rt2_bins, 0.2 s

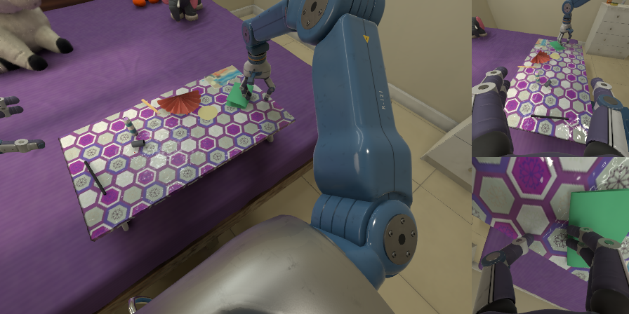R 584 -476 200, -8 -7 -99, 79 61 -10, 51, tips 0 -35 146, 12 33 146, -12 33 146. L 608 142 417, 14 -91 -38, -99 -16 1, 126, tips 0 75 145, 12 -74 147, -12 -74 147. Camera 131 -41 733, 43 -32 -84, -58 -81 1

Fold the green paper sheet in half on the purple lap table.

0 128 128 127 128 128 128 150 128 128 128 128 128 128 128 128 128 128 128 128 128 128 128 0 128 128 128 128 128 128 128 128 128
